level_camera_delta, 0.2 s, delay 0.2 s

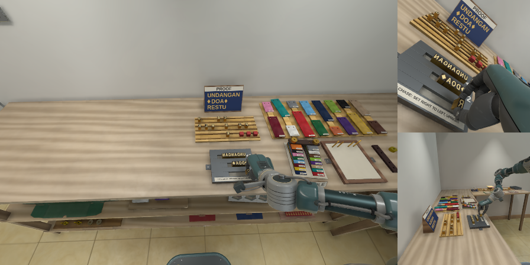R 191 605 294, -1 98 20, -3 -20 98, 5, tips 15 33 124, 16 61 125, 7 45 62, -10 42 56, -22 41 51. Base. Camera 651, 0 78 62, 100 0 0

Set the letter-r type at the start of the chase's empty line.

R501506498501500500495t501511496i502489496m500499500r500500500l501500500 B500500500
